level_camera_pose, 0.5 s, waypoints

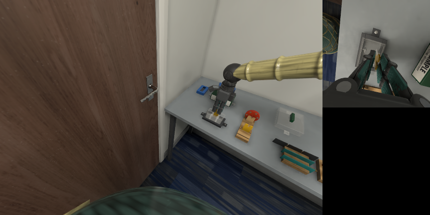R 330 512 536, -1 100 0, 63 0 77, 16. Camera 583, 0 68 73, 100 0 0
R583628384499600500563500577016

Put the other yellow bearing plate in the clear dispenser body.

R594619374500600500563500577025
